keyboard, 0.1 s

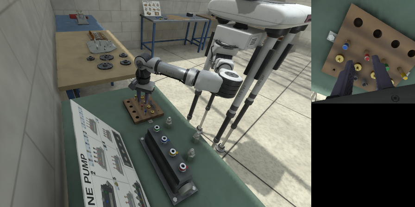R -31 500 622, 1 100 0, -94 1 34, 31. Base. Camera 596, 5 64 77, 100 -8 0

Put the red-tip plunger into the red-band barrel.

> a1 f7 w2
